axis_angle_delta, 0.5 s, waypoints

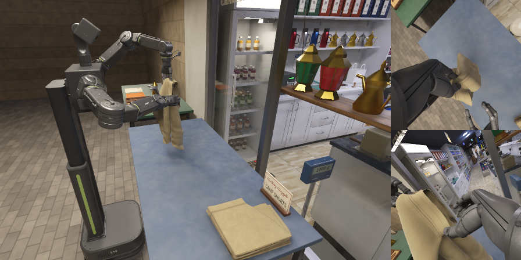R 493 -140 466, 13 95 -27, 99 -13 5, 47, tips 13 9 105, 17 69 105, 3 69 105, -10 69 102, -23 70 92. L 524 -34 547, 3 -67 -75, 4 -75 67, 0, tips 13 -41 102, 18 -51 107, 4 -49 105, -10 -43 103, -23 -44 92. Base. Camera 217 -1336 835, 31 85 -43, 94 -34 0

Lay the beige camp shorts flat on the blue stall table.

right position: 0.7 4.5 -1.7; rotation: 0.86 0.03 0.51 0.1; gripper: 4.7; thumb: 0.0 0.0 0.0; index: 0.0 0.1 0.0; middle: 0.0 0.1 0.0; ring: 0.0 0.1 0.0
left position: 0.0 0.0 0.1; rotation: -0.40 0.89 0.23 0.1; thumb: 0.5 -3.1 -2.3; index: -0.2 2.9 -1.4; middle: 0.0 1.2 -0.6; ring: 0.0 0.2 -0.1; little: 0.0 0.0 0.0
base: 0.0 0.0 0.0
